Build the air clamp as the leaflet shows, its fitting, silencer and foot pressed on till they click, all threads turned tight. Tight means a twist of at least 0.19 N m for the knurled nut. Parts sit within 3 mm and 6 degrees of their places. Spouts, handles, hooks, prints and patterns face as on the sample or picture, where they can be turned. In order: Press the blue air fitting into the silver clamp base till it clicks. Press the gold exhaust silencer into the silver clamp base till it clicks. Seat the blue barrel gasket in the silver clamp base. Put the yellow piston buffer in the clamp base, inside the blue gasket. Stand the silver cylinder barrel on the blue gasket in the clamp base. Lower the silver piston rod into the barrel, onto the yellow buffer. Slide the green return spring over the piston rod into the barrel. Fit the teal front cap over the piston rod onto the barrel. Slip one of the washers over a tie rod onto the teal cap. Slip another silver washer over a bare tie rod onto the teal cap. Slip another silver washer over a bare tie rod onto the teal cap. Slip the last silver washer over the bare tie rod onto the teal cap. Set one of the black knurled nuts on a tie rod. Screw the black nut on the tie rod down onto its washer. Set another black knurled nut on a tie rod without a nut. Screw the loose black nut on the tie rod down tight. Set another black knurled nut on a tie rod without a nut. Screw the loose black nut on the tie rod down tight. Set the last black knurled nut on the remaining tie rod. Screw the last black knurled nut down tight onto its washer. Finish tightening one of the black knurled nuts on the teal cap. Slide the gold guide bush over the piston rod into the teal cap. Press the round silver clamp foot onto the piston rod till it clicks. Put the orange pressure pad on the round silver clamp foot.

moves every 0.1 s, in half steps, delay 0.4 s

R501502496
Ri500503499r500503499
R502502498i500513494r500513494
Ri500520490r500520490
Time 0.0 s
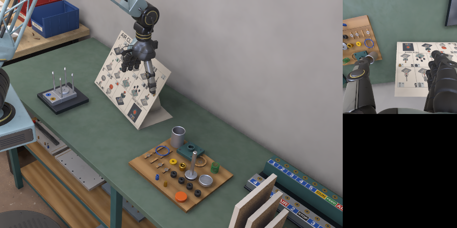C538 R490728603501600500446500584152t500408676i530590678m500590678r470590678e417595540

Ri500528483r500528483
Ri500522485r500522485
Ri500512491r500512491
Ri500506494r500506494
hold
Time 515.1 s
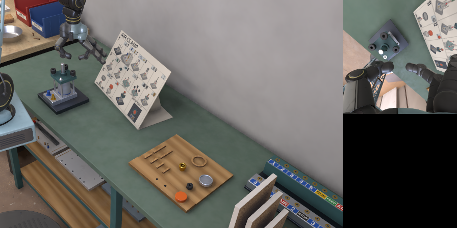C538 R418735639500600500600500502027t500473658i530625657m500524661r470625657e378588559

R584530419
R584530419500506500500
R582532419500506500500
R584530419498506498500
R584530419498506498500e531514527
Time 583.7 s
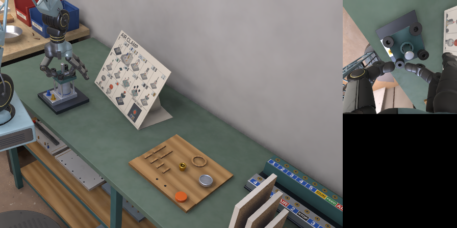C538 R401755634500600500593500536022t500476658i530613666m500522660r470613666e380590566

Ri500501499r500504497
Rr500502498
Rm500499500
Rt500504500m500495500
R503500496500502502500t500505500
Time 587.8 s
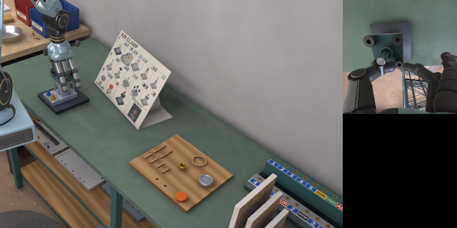C538 R401754634500600501562501422018t500477658i530609668m500519660r470610668e373590569

R505502497500402502500i500507495r500506495
R503502496500404502500r500503497
R502502498500404502500i500501499r500503497
R502502498500404500500i500501499
R502502498500404500500
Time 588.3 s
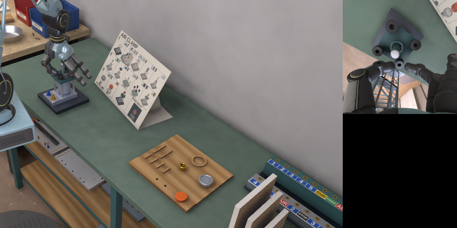C538 R401755634500600500599500484022t500476658i530622659m500521661r470623659e377590567

R504502499500404500500i500503497
R504502499500424502500r500504496
R503500496500460502500
Ri500503497
hold
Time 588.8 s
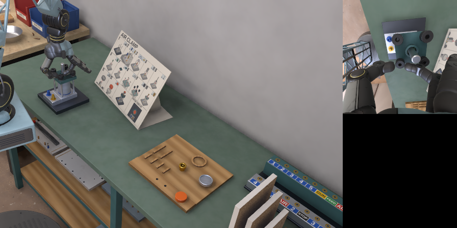C538 R401755634500600499577500564022t500476658i530623659m500522661r470622659e382590566

R504502499r500503498
hold
hold
Rt500504500i500502498m500496500
R502502498502504500500t500505499m500494499
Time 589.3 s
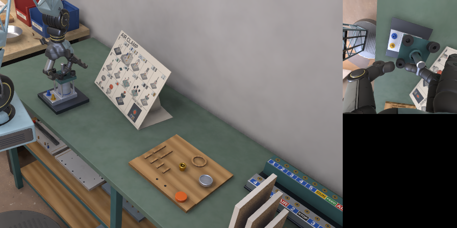C538 R401754633500600499558501582022t500476658i530622659m500522661r470622659e384590565

Rt500505500
R503502496500506500500t500504500i500503497m500500499
Rt500507496i500502498m500486493r500497503
R503502496500510500500t500515490i500498501m500473483r500493506
R502502498500530500500t500521484i500495504m500463473r500493506
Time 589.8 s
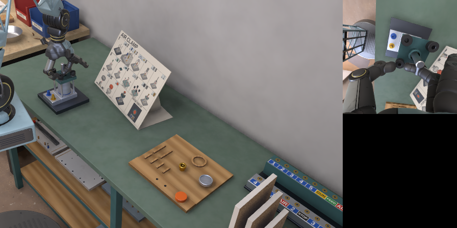C538 R401755634500600500559500581017t500478658i530621660m500519661r470625657e384590565

R503502496500554502500i500493505r500492506
R503502496500576502500t500523484i500495504m500463473r500492506
R502502498500590500500i500497502r500492506
R502502498500572500500i500499500r500492505
R502502498500538500500r500492505
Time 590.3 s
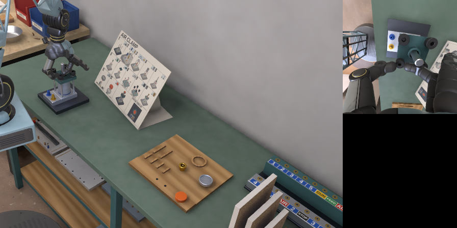C538 R401755634500600499571500571017t500480658i530614666m500520661r470619662e383590565

Ri500501499r500492505
Rr500492505
Rr500492504
R504502499502504500500
R505502497502516500500
